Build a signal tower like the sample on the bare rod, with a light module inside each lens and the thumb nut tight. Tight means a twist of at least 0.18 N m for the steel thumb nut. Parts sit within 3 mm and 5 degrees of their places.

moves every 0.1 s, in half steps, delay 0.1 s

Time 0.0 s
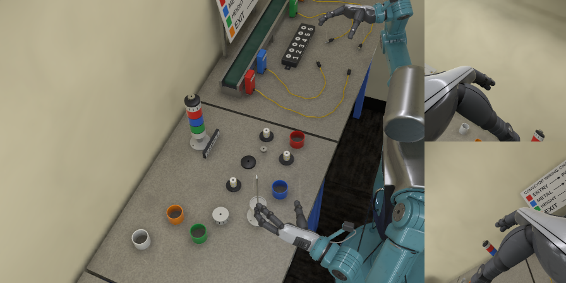C552 R574770567427516434433500574096t515488623i521606624m504606625e639828610 L514788415467513594589537526096t515512623i521394624m504394625e572861367

hold
B501503498
B503512493
B507524487
B510535481
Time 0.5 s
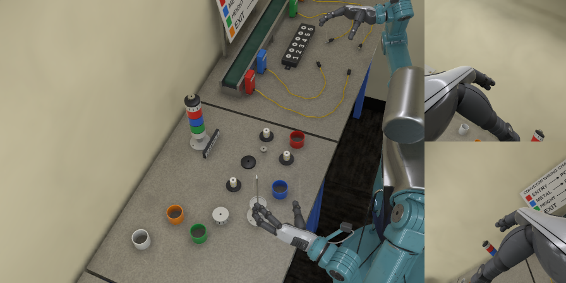C552 R574770565426515435434500575096t515488623i521606624m504606625e640828608 L512788414469513594589537525096t515512623i521394624m504394625e571861365

B513544475
B515551470
B517556468
B518559466
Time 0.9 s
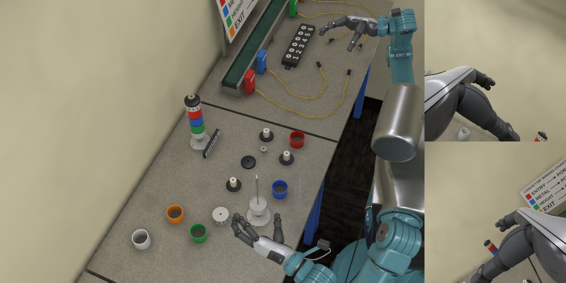C552 R571770551421516441440500580096t515488623i521606624m504606625e641828591 L497788406476513596591537517096t515512623i521394624m504394625e553861354

B518560466
B518558467
B517553469
B514547473
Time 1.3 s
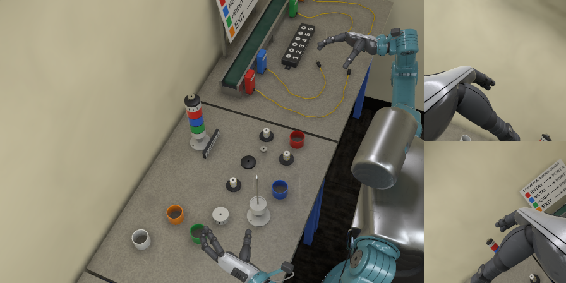C552 R566770534415516450449500586096t515488623i521606624m504606625e639828566 L477788397487513598592537508096t515512623i521394624m504394625e528861340

B511539478
B508529483
B505517489
B502506496
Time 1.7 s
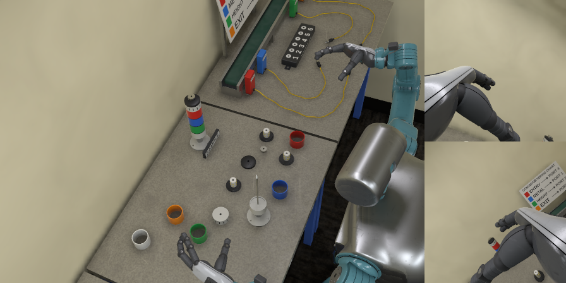C552 R562770523412516455455500589096t515488623i521606624m504606625e637828549 L464788393493513599593537502096t515512623i521394624m504394625e510861332

hold
hold
hold
hold
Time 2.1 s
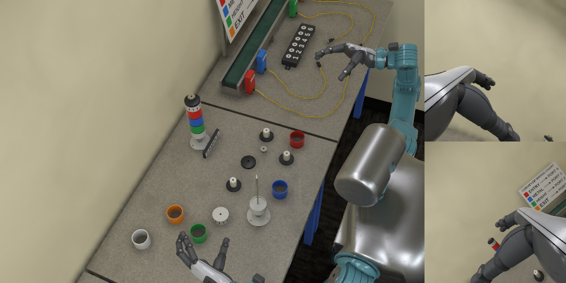C552 R562770524412516455455500589096t515488623i521606624m504606625e637828548 L464788394493513599593537501096t515512623i521394624m504394625e508861331

hold
hold
R500496500 L500496500
R501488499e500490500 L501488499e506486492
R504476499e501478499 L503476497e512472486
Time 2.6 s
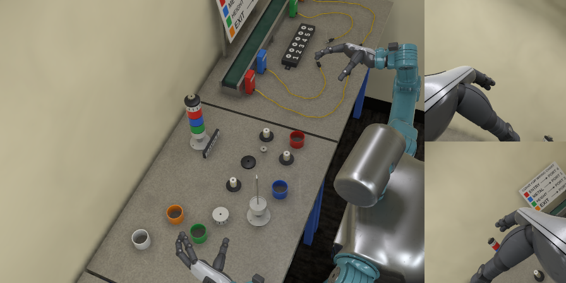C552 R562770524412516455455500589096t515488623i521606624m504606625e637828548 L464787393493513599593537501096t515512623i521394624m504394625e508861331

R506464497e503468497 L504462499e515460486
R503454497e507456496 L503454500501500501500e513450488
R500446500501500501500e511446495 L500446500e509442486
R500448500e511448495 L499448499e506444489
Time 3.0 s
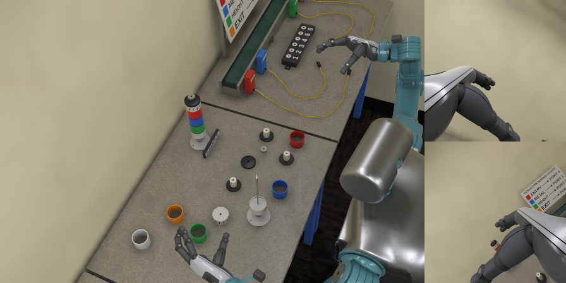C552 R563761523412516455455500589096t515488623i521606624m504606625e638820547 L465779393493512599592538502096t515512623i521394624m504394625e510853328

R500452500e511450495 L501452499e506446492
R500458500e507458496 L500460500e509454495
R500460500e507460496 L500460500e509454495
R500458500e507458496 L500458500e507454493
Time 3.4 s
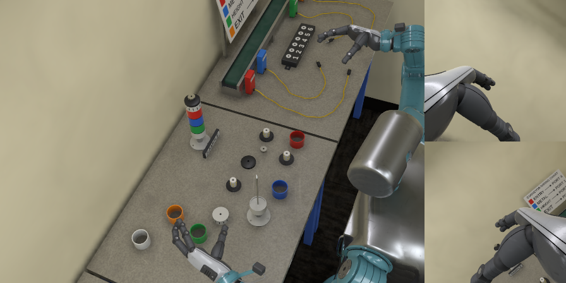C552 R563751523412515455455499589096t515488623i521606624m504606625e640810546 L465769393493512599592538502096t515512623i521394624m504394625e512841326

R500460500e507458496 L500460500e507454496
R500460500e507458496 L500460500e507456496
R499464501e506462497 L499462501e507458496
R499462501e506460497 L499462501e507456496
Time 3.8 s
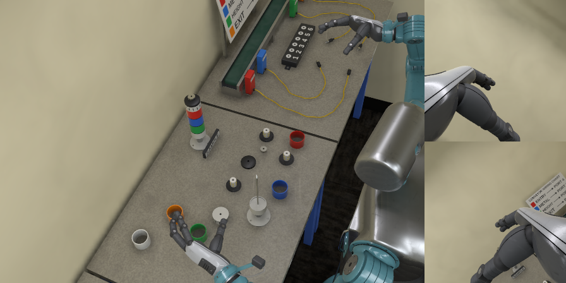C552 R563742523412515455455499589096t515488623i521606624m504606625e642801546 L465760393493512599592538502096t515512623i521394624m504394625e513832325

R499460501e504460496 L500462500e507456496
R500460500e506456497 L500460500e507454496
R500460500e506458497 L497462500e506456497
R499462501499500499500e506458497 L497462500e504456496
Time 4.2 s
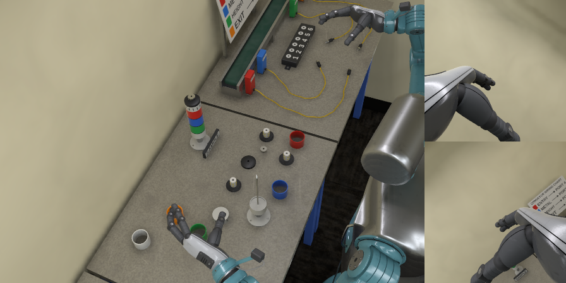C552 R563734523412515455455499589096t515488623i521606624m504606625e643792545 L465751393493512599592538502096t515512623i521394624m504394625e515822324

R499464501e503462497 L499464501499500499500e506458495
R499466501e499466499 L499468501e507460496
R499474501e493476498 L500474500e511468498
R497486500e494488500 L499486501e510480496
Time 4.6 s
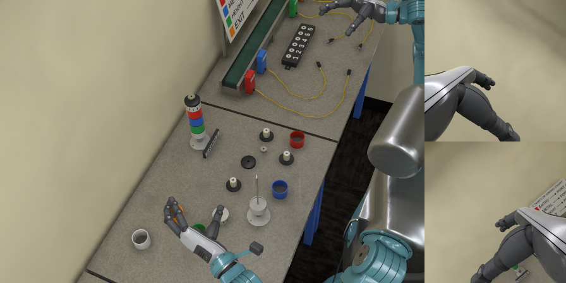C552 R562726524412516455455500589096t515488623i521606624m504606625e644784544 L464744393493513599593538501096t515512623i521394624m504394625e516813323

hold
hold
hold
hold
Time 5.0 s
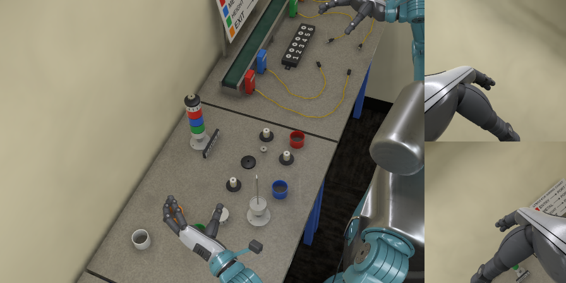C552 R562725524412516455455500589096t515488623i521606624m504606625e643783544 L464743394493513599593537501096t515512623i521394624m504394625e517811323

hold
R488510514499502499500t500502501i500498501m500498500 L490514504499498496500t500498501i500502501m500502500
R475524529494504497500t500507501i500493501m500492500 L478532509497496491500t500493501i500507501m500508500
R459542544493508496500t500511501i500489501m500488500 L465552519495492486500t500489501i500511501m500512500
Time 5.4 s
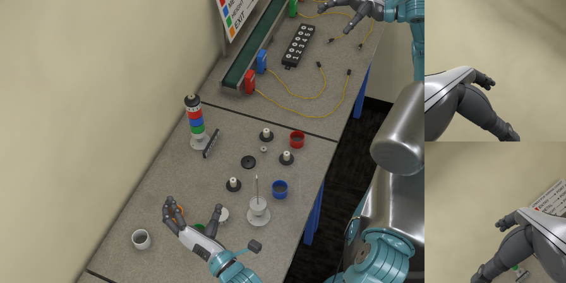C552 R561727525412516456455501589096t515489623i521604625m504605625e643783544 L463745394493514599593536502096t515511623i521396625m504395625e517811323

R449554554492510494500t500512501i500487500m500488500 L457568524492490483500t500487500i500513500m500512500
R443562559490510493500t500512500i500489500m500488500 L452578528491490481500t500496501i500501500m500501500
R440568562489510491500t500512500i500489500m500488500 L454584530491488478500t500484501i500509501m500505500
R439574557490510490500t500511500i500488500m500488500 L455590531491488478500t500497500i500503500m500504500
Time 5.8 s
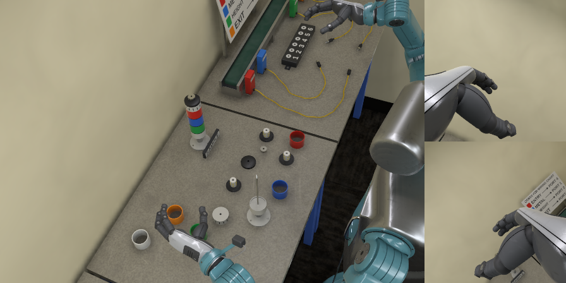C552 R549738537410517460461509592071t515504625i521589625m504590625e640790544 L453760399488520597597524507079t515499625i521406626m504405625e518814324

R439578552492510491500t500512500i500488500m500488500 L458592531489488480500t500489500i500508500
R439582543493510490500t500511500i500489500m500489500 L464592531486488480500t500505499i500497499m500501500
R439588535495510486500t500509500i500495500m500495500 L469594534485490481500t500497500i500502500m500503500
R443590526498508486500t500502500i500497500m500496500 L475594535485490481500t500505499i500498500m500501500
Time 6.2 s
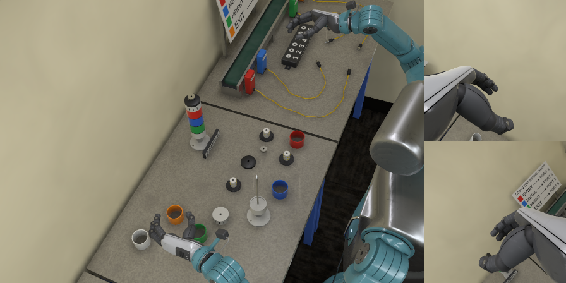C552 R536756548409522465469518593043t515517625i521575626m504575625e638794543 L445780406484530594599510514067t515492625i521411626m504410625e518818329

R444592519498506486500t500498500m500499500 L481596535485490484500
R446596512499506484500t500503499i500495499m500497499 L486598535483490485500
R446598504502504484500t500502500i500499500m500499500 L490598536483490485500
R448600497502502484500t500504500i500498500m500499500 L495598535483490485500
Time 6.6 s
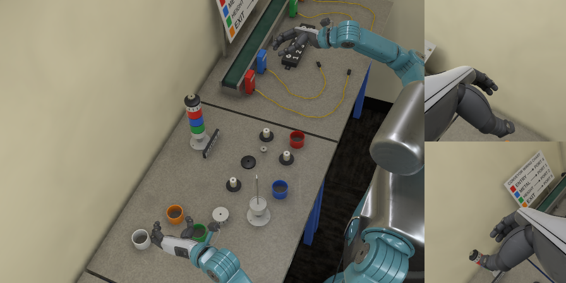C552 R524776552411532469475522594037t515520624i521571625m504573625e634797543 L441802413482543589598500520070t515496624i521411626m504411625e519823335

R449598490503502483500t500501500i500502500 L502598537482490487500
R452598482505500482500 L506598538481492488500
R455598476505500482500t500499500 L512596539479492489500
R457598469506498483500 L517594539478494491500
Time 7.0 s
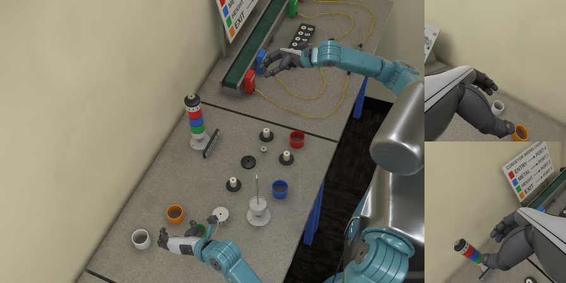C552 R514798549415544470478522595036t515521624i521573625m504573625e626806540 L441823421481556581596494527070t515496624i521411626m504411625e521829343

R459596462509496483500 L523594539478494494500
R460594455509494483500 L528592542476494495500e519522537
R463592449509494483500 L535590544476496498500e520520536
R465590442512492483500 L537580542477498499500
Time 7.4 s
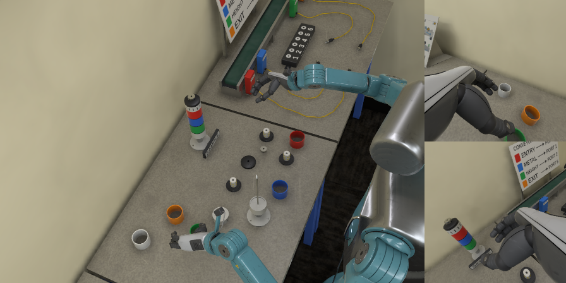C552 R505819541422556470477519595037t515521624i521573625m504572625e617814536 L447844429480570569595495532070t515496624i521411626m504411625e525834351

R467586435513490485500 L536574538480498499500
R470580430515488486500e464530471 L527554529484498501500
R473578424516488485500e466528469 L519536520490498501500
R476574419517486486500e466528464 L510518510
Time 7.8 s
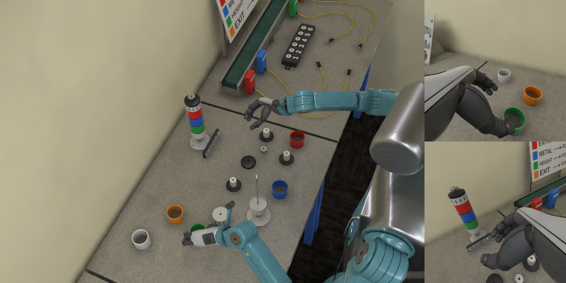C552 R499838527432567471472512595037t515521624i521573625m504572625e610822529 L453858436479578559594499534070t515496624i521411626m504411625e529838358

R477570414517486489500e466528461 L503506503497500500500
R479564419517486489500
R481556424514486489500 L500500500500500500500
R485544440512488492500
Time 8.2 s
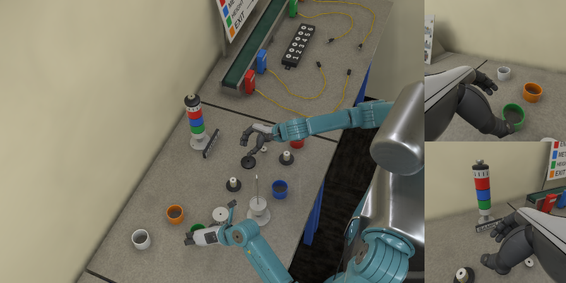C552 R494852509441576473463503593037t515521624i521573625m504572625e602827521 L454859437479579557594500534070t515496624i521411626m504411625e530838360

R491530459509492495500
R496514479
hold
hold
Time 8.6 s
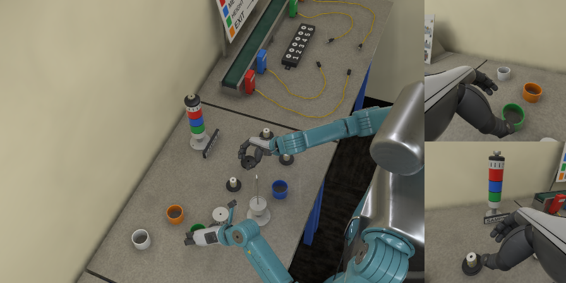C552 R493858501445579475458500591037t515521624i521573625m504572625e598830516 L454859437479579558594500534070t515496624i521411626m504411625e530839360

hold
hold
hold
R500500503
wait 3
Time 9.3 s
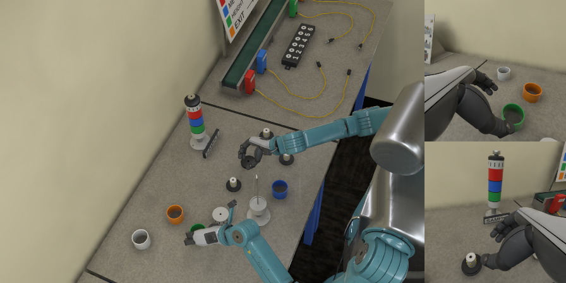C552 R493858502445579474458500591037t515521624i521573625m504572625e598830516 L454859437479579558594500534070t515496624i521411626m504411625e530838360

R493516496
R483534491
R472554485500498500500
R464564482
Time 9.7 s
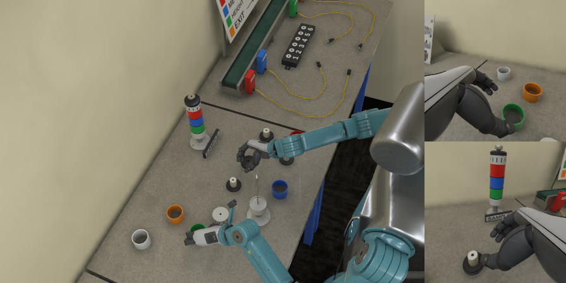C552 R490863501445579474458500591037t515521624i521573625m504572625e597831514 L454859437479579558594500534070t515496624i521411626m504411625e530838360

R464566482e471508467
R468560483t500503500i500498500m500497500e471504469
R474546486t500505500i500496500m500495500
R482532490
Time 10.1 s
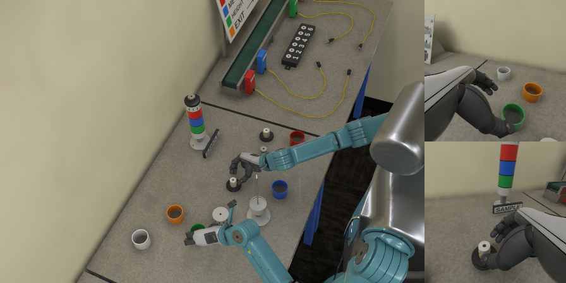C552 R483876497445579474457500590034t515522624i521572625m504571625e591833507 L454859437479579558594500534070t515496624i521411626m504411625e530838360

R490516495t500504500i500496500m500495500
Rt500504500i500496500m500495500
Rt500504500i500496500m500495500
Rt500504500i500496500m500495500
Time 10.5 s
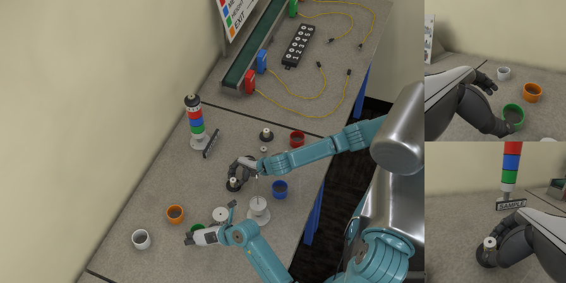C552 R481879496445579474457500591023t516527624i521567625m504565625e589833504 L454859437479579558594500534070t515496624i521411626m504411625e530838360

Rt500504500i500496500m500495500
Rt500499500i500496500m500495500
Rt500503499i500499500m500500499
Rt500507498i500498499m500500499
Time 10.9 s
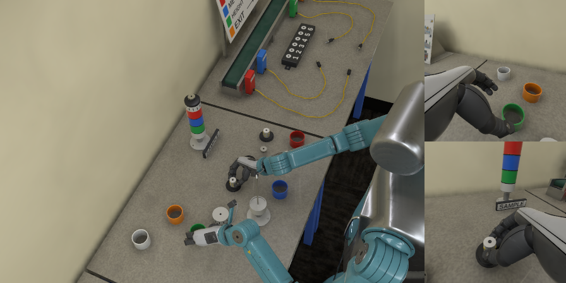C552 R481879496445579474458500591019t516528625i521563625m504560626e589833504 L454859437479579558594500534070t515496624i521411626m504411625e530838360

Rt501513497i500497499m500499499
R500490500i500495498
R500472500i500494498m500496498
R500446497500498500500i499493498m500495498
